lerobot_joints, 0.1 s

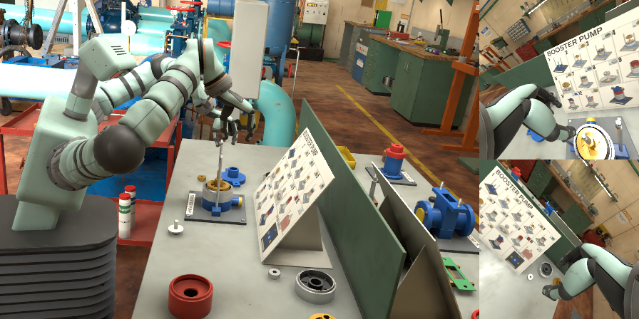R joints 152 99 -90 110 137 -120 95, 467 -331 355, 0 1 -100, 97 -26 0, 25, tips 13 13 104, 13 64 105, 5 37 62. L joints 129 50 -80 108 108 -100 142, 539 -4 223, 8 -26 -96, -96 -29 -1, 27, tips 13 -12 104, 13 -67 105, 5 -36 62. Torso joints 126. Base. Camera 150 -1307 690, 30 89 -36, 95 -28 10
{"right_j1.pos": 152.0, "right_j2.pos": 98.8, "right_j3.pos": -90.3, "right_j4.pos": 109.6, "right_j5.pos": 137.3, "right_j6.pos": -120.4, "right_j7.pos": 95.4, "right_grip.pos": 31, "right_thumb_x.pos": 12.9, "right_thumb_y.pos": 13.3, "right_thumb_z.pos": 104.5, "right_index_x.pos": 12.7, "right_index_y.pos": 64.4, "right_index_z.pos": 105.1, "right_middle_x.pos": 5.1, "right_middle_y.pos": 36.8, "right_middle_z.pos": 62.2, "left_j1.pos": 129.4, "left_j2.pos": 49.6, "left_j3.pos": -80.4, "left_j4.pos": 107.7, "left_j5.pos": 108.3, "left_j6.pos": -100.2, "left_j7.pos": 141.5, "left_grip.pos": 33, "left_thumb_x.pos": 12.7, "left_thumb_y.pos": -12.2, "left_thumb_z.pos": 104.5, "left_index_x.pos": 12.8, "left_index_y.pos": -67.0, "left_index_z.pos": 105.4, "left_middle_x.pos": 5.2, "left_middle_y.pos": -36.3, "left_middle_z.pos": 62.2, "t1.pos": 126.1, "forward.pos": 0.0, "left.pos": 0.0, "turn_left.pos": 0.0}

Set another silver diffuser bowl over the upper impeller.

{"right_j1.pos": 151.9, "right_j2.pos": 98.7, "right_j3.pos": -90.4, "right_j4.pos": 109.5, "right_j5.pos": 137.3, "right_j6.pos": -120.3, "right_j7.pos": 95.4, "right_grip.pos": 30, "right_thumb_x.pos": 12.8, "right_thumb_y.pos": 13.6, "right_thumb_z.pos": 104.4, "right_index_x.pos": 12.7, "right_index_y.pos": 64.4, "right_index_z.pos": 105.0, "right_middle_x.pos": 5.1, "right_middle_y.pos": 37.0, "right_middle_z.pos": 62.2, "left_j1.pos": 127.8, "left_j2.pos": 50.9, "left_j3.pos": -79.7, "left_j4.pos": 101.4, "left_j5.pos": 107.9, "left_j6.pos": -99.8, "left_j7.pos": 135.1, "left_grip.pos": 34, "left_thumb_x.pos": 12.9, "left_thumb_y.pos": -11.9, "left_thumb_z.pos": 104.5, "left_index_x.pos": 12.9, "left_index_y.pos": -67.1, "left_index_z.pos": 105.4, "left_middle_x.pos": 5.2, "left_middle_y.pos": -36.3, "left_middle_z.pos": 62.3, "t1.pos": 125.9, "forward.pos": 0.0, "left.pos": 0.0, "turn_left.pos": 0.0}
